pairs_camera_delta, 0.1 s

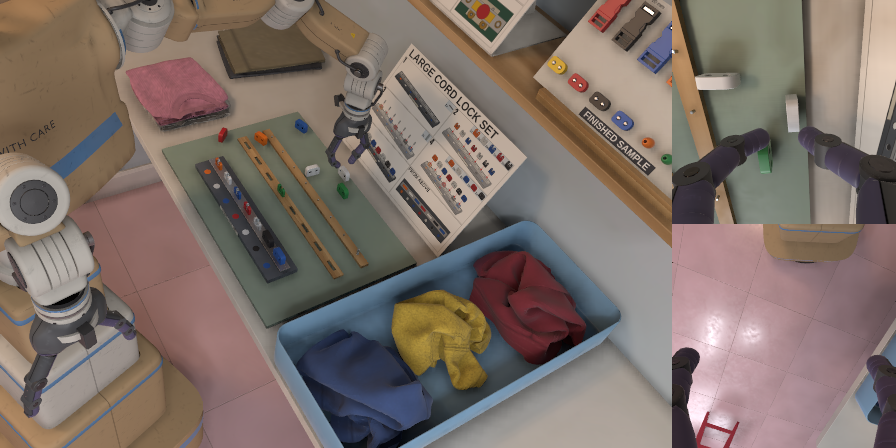R -324 183 849, -15 64 75, 63 -53 57, 126, tips 0 -74 146, 0 74 147. L 21 -149 1571, -15 65 75, 87 -27 42, 22, tips 0 19 146, 0 -19 146. Base. Camera 1153, 14 -64 -75

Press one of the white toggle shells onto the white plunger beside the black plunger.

R: position x=+0 y=+0 z=+0 | L: position x=+4 y=+2 z=+14 rotation rx=+0.7 ry=+0.7 rz=+0.1 grip=-1 thumb thumb_x=+0 thumb_y=+0 thumb_z=+0 index index_x=+0 index_y=+0 index_z=+0 | base forward=+0 left=+0 turn_left=+0.0
